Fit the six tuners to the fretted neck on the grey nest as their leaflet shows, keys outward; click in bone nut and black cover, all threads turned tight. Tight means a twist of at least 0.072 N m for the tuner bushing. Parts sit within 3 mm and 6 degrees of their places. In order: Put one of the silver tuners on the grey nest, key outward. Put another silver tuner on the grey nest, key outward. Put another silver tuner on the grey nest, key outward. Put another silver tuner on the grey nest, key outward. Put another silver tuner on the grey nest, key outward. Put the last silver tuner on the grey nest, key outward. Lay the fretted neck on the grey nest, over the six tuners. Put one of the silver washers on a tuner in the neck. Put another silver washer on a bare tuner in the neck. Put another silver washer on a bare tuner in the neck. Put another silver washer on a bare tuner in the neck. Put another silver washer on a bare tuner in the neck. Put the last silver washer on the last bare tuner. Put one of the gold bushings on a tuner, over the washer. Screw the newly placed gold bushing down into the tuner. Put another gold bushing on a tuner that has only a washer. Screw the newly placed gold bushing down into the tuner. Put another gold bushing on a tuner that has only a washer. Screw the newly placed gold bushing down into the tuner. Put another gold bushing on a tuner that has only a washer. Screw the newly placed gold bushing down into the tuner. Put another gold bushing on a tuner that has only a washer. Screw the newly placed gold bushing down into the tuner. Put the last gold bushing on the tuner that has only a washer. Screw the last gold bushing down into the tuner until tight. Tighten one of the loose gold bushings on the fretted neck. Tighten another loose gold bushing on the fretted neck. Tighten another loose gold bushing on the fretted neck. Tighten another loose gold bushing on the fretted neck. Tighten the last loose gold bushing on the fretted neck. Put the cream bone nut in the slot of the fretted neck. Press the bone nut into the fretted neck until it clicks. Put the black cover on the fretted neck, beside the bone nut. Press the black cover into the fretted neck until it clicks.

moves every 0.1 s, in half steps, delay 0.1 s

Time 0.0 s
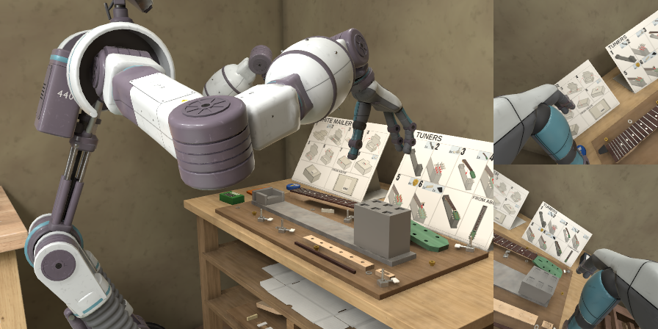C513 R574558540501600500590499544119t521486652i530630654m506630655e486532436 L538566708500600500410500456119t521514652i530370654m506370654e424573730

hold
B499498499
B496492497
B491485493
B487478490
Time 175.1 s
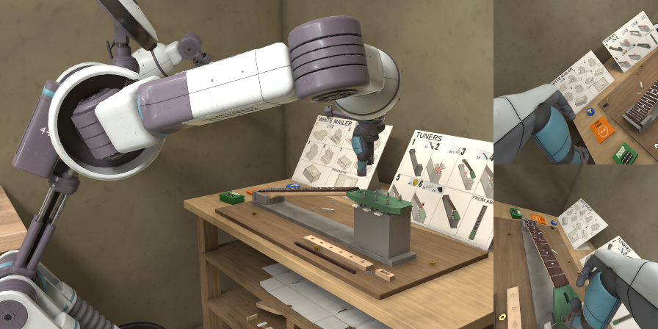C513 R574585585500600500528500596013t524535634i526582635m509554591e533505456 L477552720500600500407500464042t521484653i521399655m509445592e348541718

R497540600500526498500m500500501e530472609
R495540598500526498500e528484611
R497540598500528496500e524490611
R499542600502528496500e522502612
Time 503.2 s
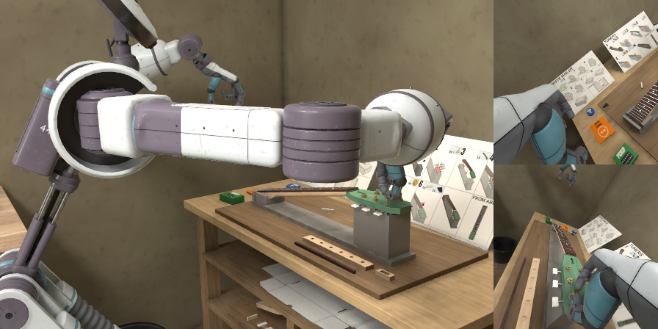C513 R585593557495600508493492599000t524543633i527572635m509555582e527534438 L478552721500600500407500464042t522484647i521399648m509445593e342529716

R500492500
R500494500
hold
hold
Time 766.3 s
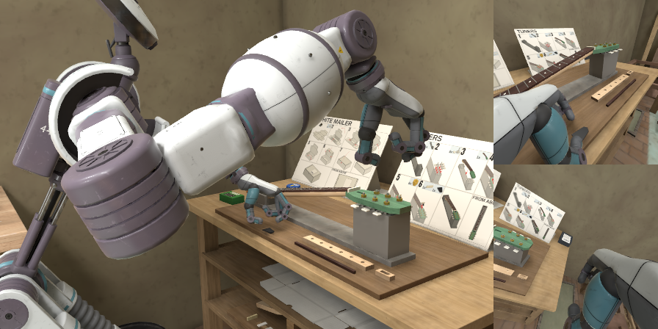C513 R564553478500600501595500532029t524524634i524592635m509554593e464539393 L511631616510587452401504486021t524470633i525413635m508445593e396575719

L490506503478456494500
L490504501479456492500
L492504501483462492500
L492504499487470493500
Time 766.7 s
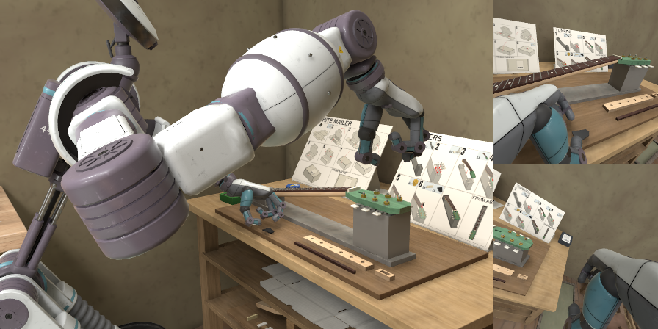C513 R564553478500600501595500532029t524524634i524592635m509554593e464539393 L509631617530578445411503455021t524470633i525413635m508445593e386583715

L496504500491478493500e483526484
L496504500494486495500
hold
hold
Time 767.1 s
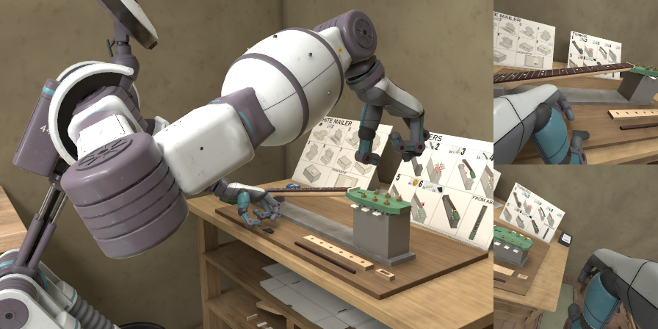C513 R564553478500600501595500532029t524524634i524592635m509554593e464539393 L509631617541573445418503443021t524470633i525413635m508445593e382588712

hold
L509506485500502500500
L516510473
L514514475500502500500
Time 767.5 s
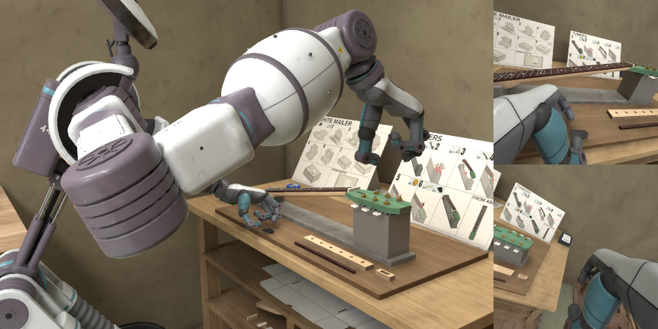C513 R564553478500600501595500532029t524524634i524592635m509554593e464539393 L510632615540573445418503443021t524470633i525413635m508445593e383590711

L507516489
L502520496
L500518500
L498512502
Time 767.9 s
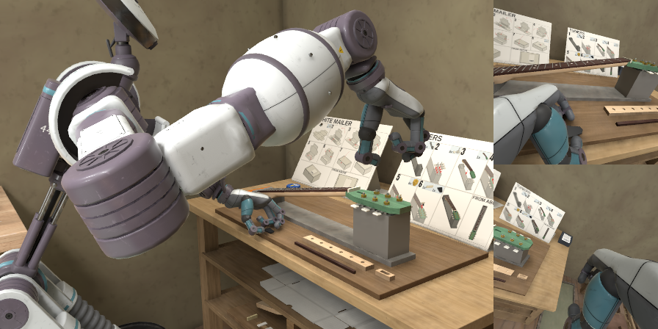C513 R564553478500600501595500532029t524524634i524592635m509554593e464539393 L511636612540573445417503444021t524470633i525413635m508445593e385595709

Lt500501500
L500504500
Lt499499501i500502500
Lt499496501i501505500
hold
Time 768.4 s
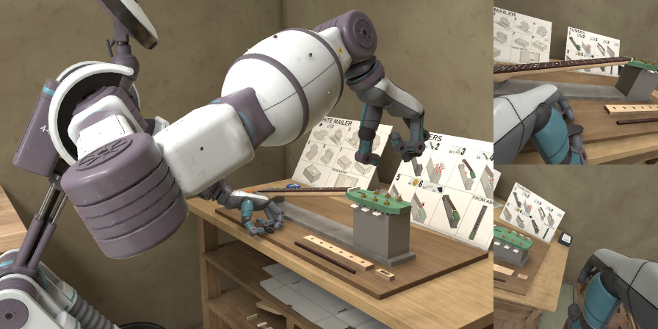C513 R564553478500600501595500532029t524524634i524592635m509554593e464539393 L511636613540573445417503444021t525470633i525413635m508445593e385595708

Li501505500
Lt498497500i500505500
Li500505500
Lt498497500i500505500
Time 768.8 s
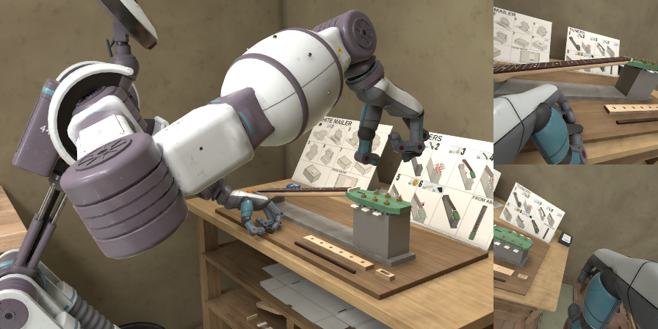C513 R564553477500600501595500532029t524524634i524592635m509554593e464539393 L511636612540573445417503444015t526467633i526420635m508445593e384595708

Lt499496500i501505500
Lt499495500i501505500
Li501505500
Lt499499499i500501499
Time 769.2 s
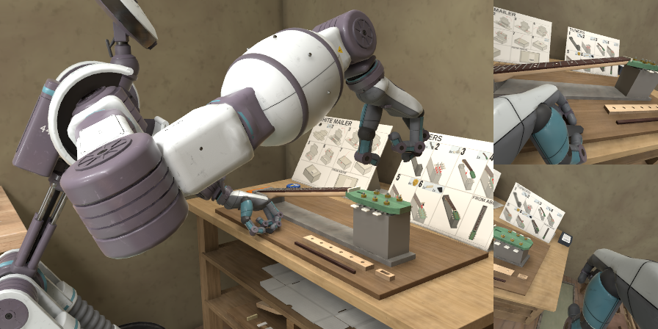C513 R564553477500600501595500532029t524524634i524592635m509554593e464539393 L511636612540573445417503444010t526465634i527426636m508445593e385595708

Lt499498498i500502498m500500498
Lt499496498i500503498m500501496
hold
Lt499496499m501500496
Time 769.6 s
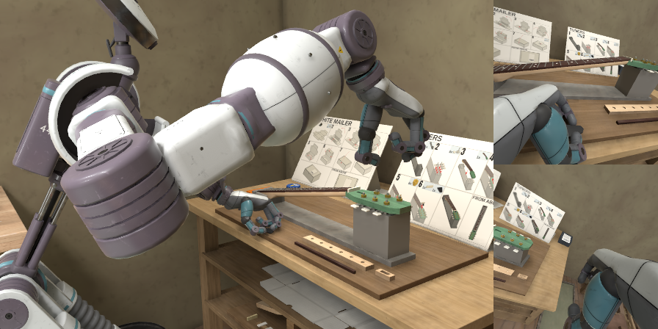C513 R564553477500600501595500532029t524524634i524592635m509554593e464539393 L511636612540573445417503444007t526464633i527427635m508446590e385595708

Lm501500496
Li501504499m500500496
Lm500500496
L502500502
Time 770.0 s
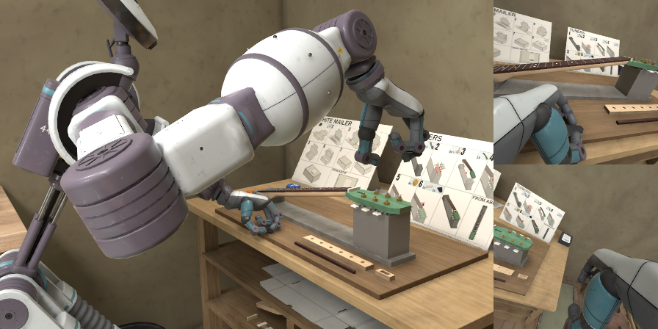C513 R564553477500600501595500532029t524524634i524592635m509554593e464539393 L511636612540573445417503444007t526463633i527427635m509446585e385595708

L502498502m500500496
L502494500
L500492500t499498499i500503498m500499497
L500490500t499500500i500502499m500499499
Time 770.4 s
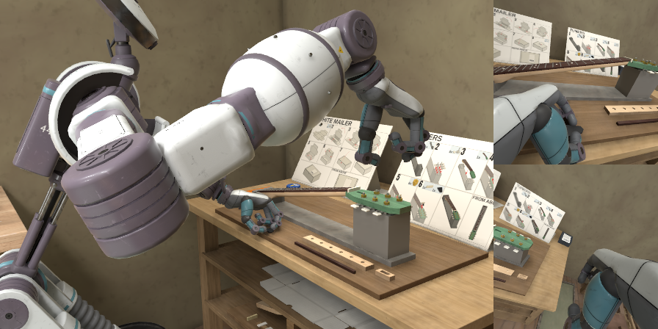C513 R565553478500600501595500532029t524524634i524592635m509554593e464539393 L511636613540573445417503444006t525463633i527427635m509446581e385595709

L500490500m500499502
L500490500i500502499m500500504
L500490500t500499500
L500490500
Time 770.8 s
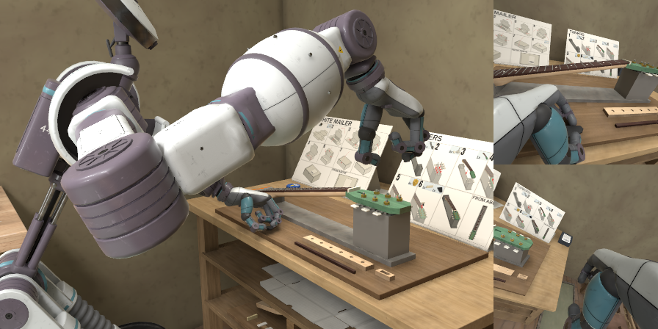C513 R564553478500600501595500532029t524524634i524592635m509554593e464539393 L511633613540573445417503444007t524463633i527427635m509445583e385594709

L500488500
L500488500e507490507
L500486500
L500486500504502502500t501499500m500500501
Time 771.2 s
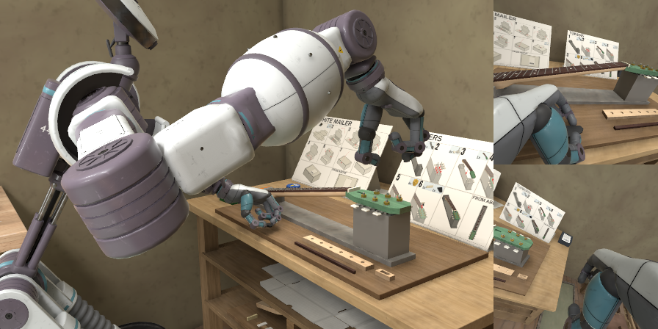C513 R564553478500600501595500532029t524524634i524592635m509554593e464539393 L511631613540573445418503444007t524463633i527427635m509445584e386593710

L500486500506506505500
L502486498511510507500
L504486498517512510500
L504486496523518514500
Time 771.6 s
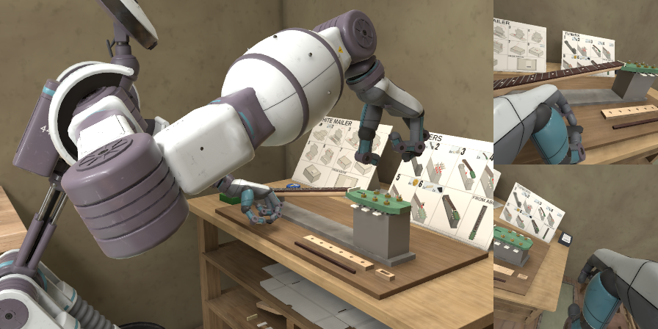C513 R564553478500600501595500532029t524524634i524592635m509554593e465539393 L511628613535578448415503448007t525464633i527427635m509445585e389591711

L504486496529522517500
L506486497534524519500
L506486497539526518500t500498499m500500499e582478503
L507488495541526516500i500503499m500500498e584480500
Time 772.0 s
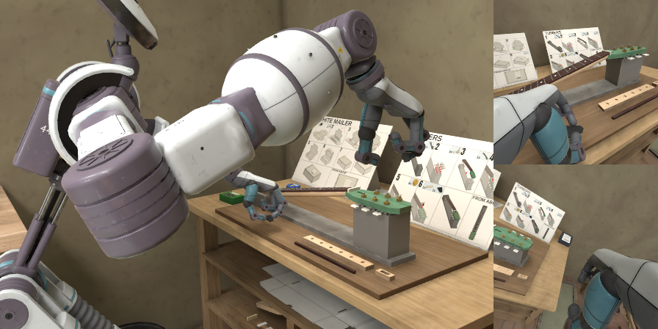C513 R564553478500600501595500532029t524524634i524592635m509554593e465539393 L511626612518591462407503463007t525464633i527427635m509445585e401587713

L505490494541526514500t501497499i501503498m500500497
L505490494541526514500i501504498m500500497
L502492496541528512500m500499497
L502494496541528508500t500495499i501505498
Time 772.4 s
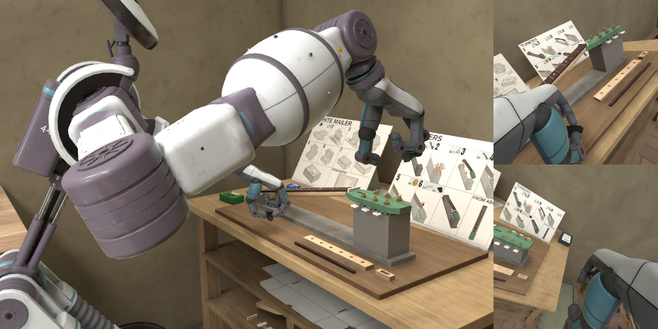C513 R564553478500600501595500532029t524524634i524592635m509554593e465539393 L512624613504599489402502483007t525463633i527427635m509445581e418584711

L502498496542526506500t500496499
L502500496542526504500t500496499e566486482
L502502496542526502500m500500499
L500504496542526498500
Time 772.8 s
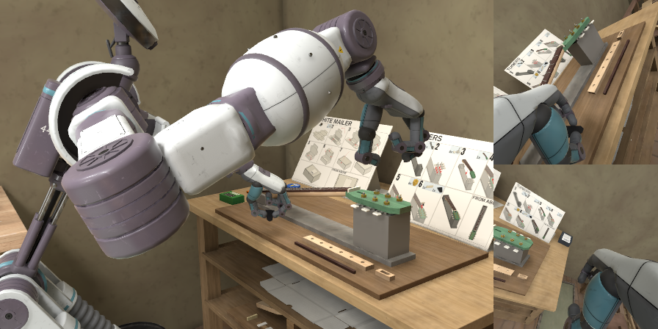C513 R564553478500600501595500532029t524524634i524592635m509554593e465539393 L512624614502598519400501503007t525463633i527428636m509444580e432581708

L498506498543526496500t500497499i500504498
L498508498543526494500t500498500i500503499m500501503e544490484
L498510498541526494500m500501504e537488485
L498510500539524492500m500501504e529492489
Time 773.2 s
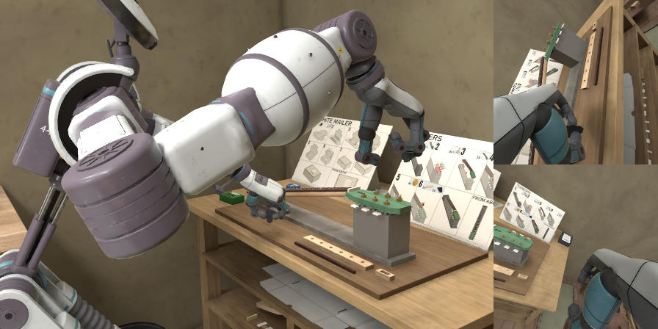C513 R564553478500600501595500532029t524524634i524592635m509554593e465539393 L512625614512587547403501523007t525463633i527427636m509445581e441580705

L496510500535522491500m500500503
L496510498529518491500
L498508498523514492500
L498508498514510495500
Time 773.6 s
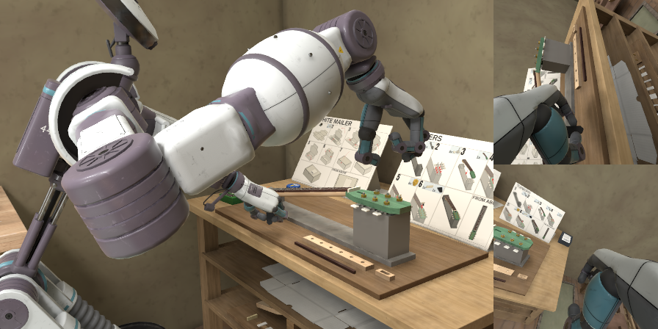C513 R564553478500600501595500532029t524524634i524592635m509554593e465539393 L512626615526572564407500538007t525463634i527428636m509445584e446579702

L498506500508506497500
L500506500
hold
hold
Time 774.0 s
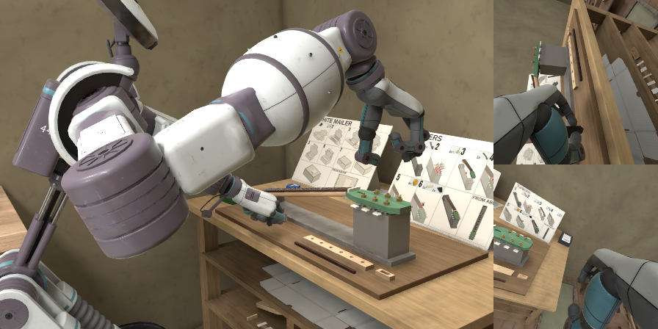C513 R564553478500600501595500532029t524524634i524592635m509554593e465539393 L512628615531568567409500542007t525463634i527428636m509445584e447579702

hold
L500506500506502497500
L500510500513502491500
L498512498517500488500
L498512498517498488500e524512480
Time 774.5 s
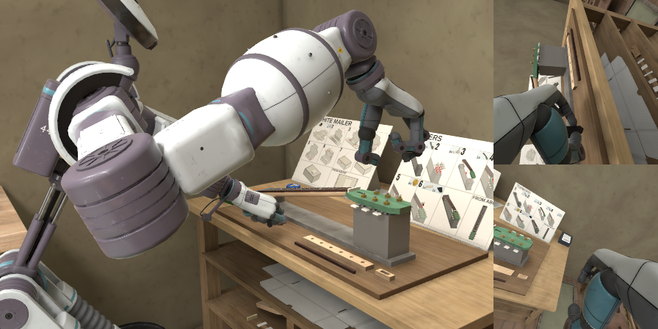C513 R564553478500600501595500532029t524524634i524592635m509554593e464539393 L513628615533564569409501542007t525463634i527428636m509445584e448580701

L498512498513500491500e520508484
L500508500511500495500
L500508500506500497500
L500510500t500498499
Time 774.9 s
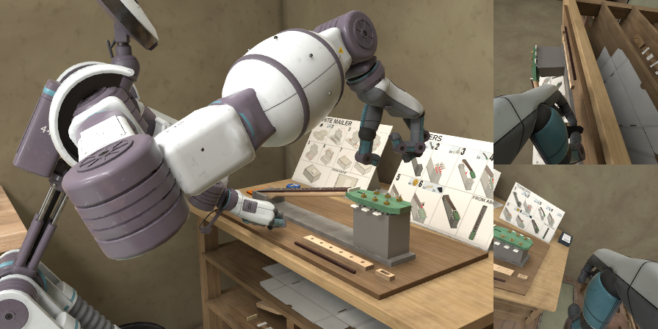C513 R565553478500600501595500532029t524524634i524592635m509554593e465539393 L512630615537555575409503542007t525463634i527428636m509445584e451583697

Lt500499500i500501500
Lt500501500i500499500
hold
Lt500501500i500499500
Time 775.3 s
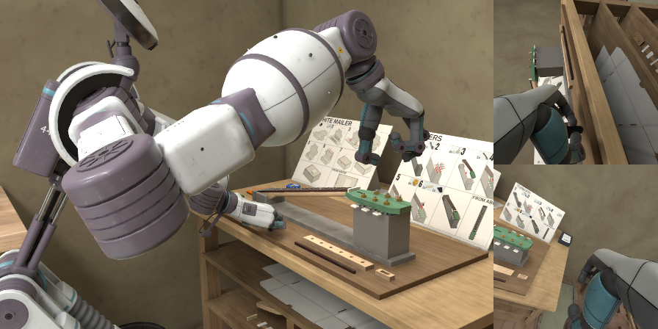C513 R564553478500600501595500532029t524524634i524592635m509554593e465539393 L512631615537553576409503542007t525463634i527427637m509445584e451584697

Lt500502500i500499500
Lt500504500i499497500
Lt500506500i499492499m500500502
Lt500508501i499489499m500501505
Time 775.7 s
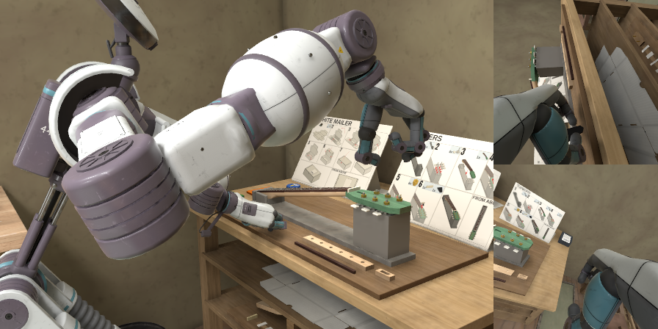C513 R564553478500600501595500532029t524524634i524592635m509554593e465539393 L512631615537554576409503542011t525466634i526425636m509445585e451584697

Lt500506500i499490499m500501506
Lt499502500m500500505
Lt500499499
Lt500498499m500500502
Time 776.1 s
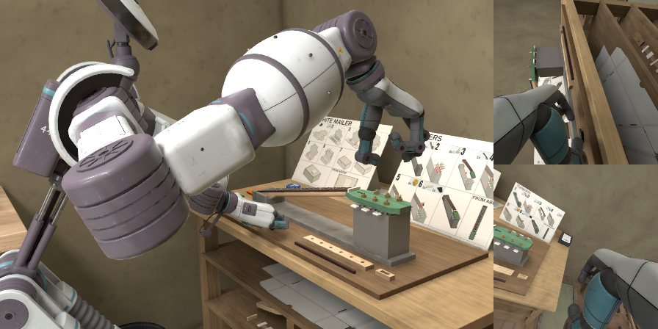C513 R564553478500600501595500532029t524524634i524592635m509554593e465539393 L512631615537554576409503542024t524473634i525413635m509446591e451584697

L500500500500500502500
hold
hold
L500500500500500498500
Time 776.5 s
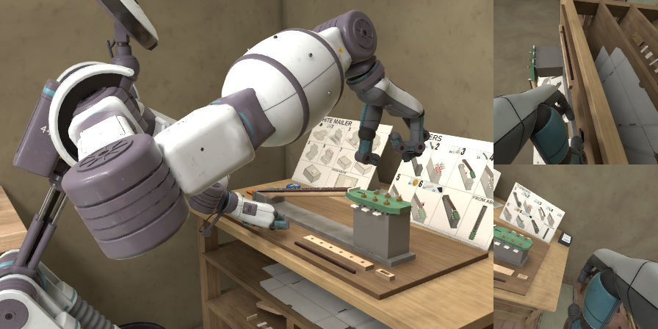C513 R564553478500600501595500532029t524524634i524592635m509554593e465539393 L512631615537554576409503542022t524471633i525413635m509446593e451583697

hold
L500500500500500502500
L500500500500500502500
L500500500500500498500
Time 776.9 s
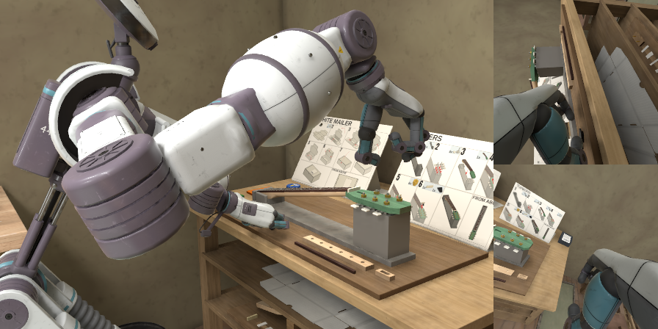C513 R564553478500600501595500532029t524524634i524592635m509554593e465539393 L512631615537554576409503542022t524471633i525413635m509446593e451583697

hold
hold
hold
L500498500t500504500i500496500
L500496500
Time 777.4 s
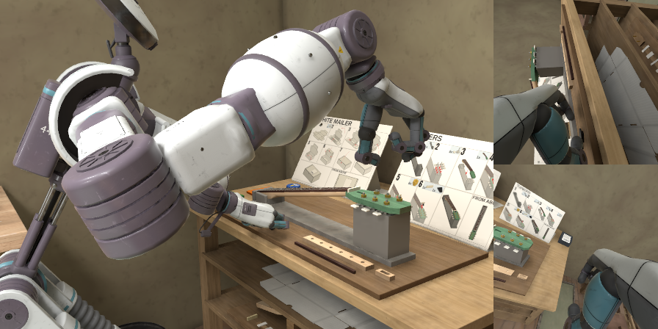C513 R564553478500600501595500532029t524524634i524592635m509554593e465539393 L512631615538553576409504542022t524471633i525413635m509446593e451584697

L500494500
L500494500
L500494500498502502500
L500492500496508504500
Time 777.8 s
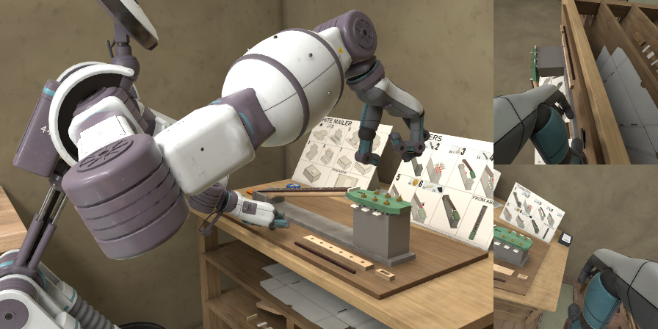C513 R564553478500600501595500532029t524524634i524592635m509554593e465539393 L512630615538553576409504542028t524475633i525409635m509446593e451583697

L500492502491514505500
L498492504487522507500e458456544
L498492504481530510500e440438559
L498490504479536514500e426428566
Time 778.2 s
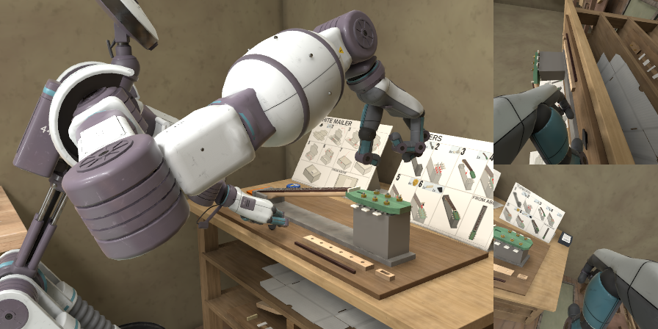C513 R565553477500600501595500532029t524524634i524592635m509554593e465539393 L513629615543559569414503551028t524475633i525409635m509446593e446578703

L500492504476540518500e418422565
L502492504476542520500e418416559
L502494502478544522500e427416548
L502496502480544524500
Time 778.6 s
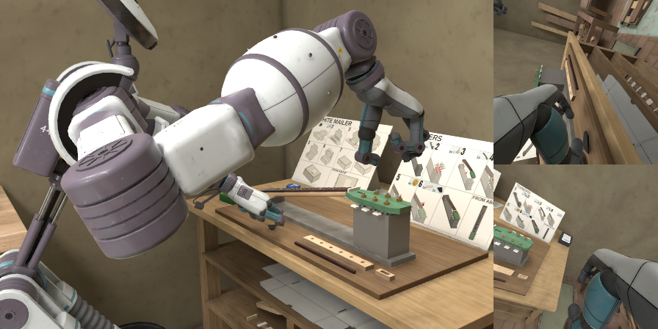C513 R564553478500600501595500532029t524524634i524592635m509554593e464539393 L513628614550573546431502572028t524475633i525409635m509446593e432563715

L504496502482544526500
L506494501482542526500
L508494501484538525500
L506496501488532523500e524420496
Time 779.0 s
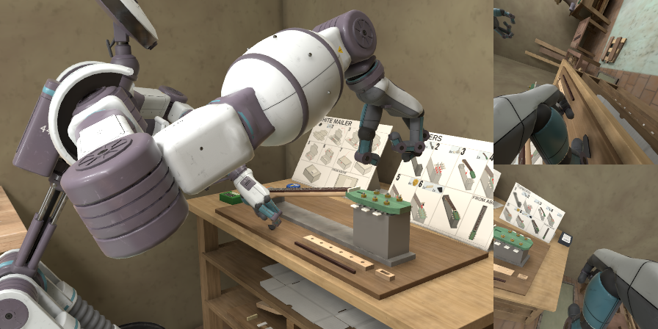C513 R564553478500600501595500532029t524524634i524592635m509554593e464539393 L513628613547586521456502590028t524475633i525409635m509446593e424546721

L506496499492530521500
L506498499494526520500
L508498501497520516500e552416477
L506500501497518516500e544438478
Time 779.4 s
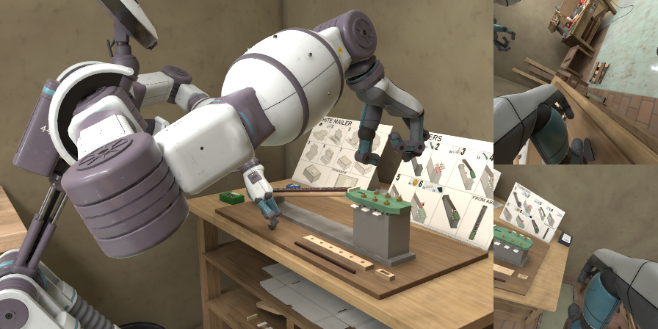C513 R564553478500600501595500532029t524524634i524592635m509554593e465539393 L513627612537593506477503597028t524475633i525409635m509446593e431527719

L506500503497520516500e536464481
L506500501498524518500e523508492
L506502501500530522500e516552497
L504504498500534526500
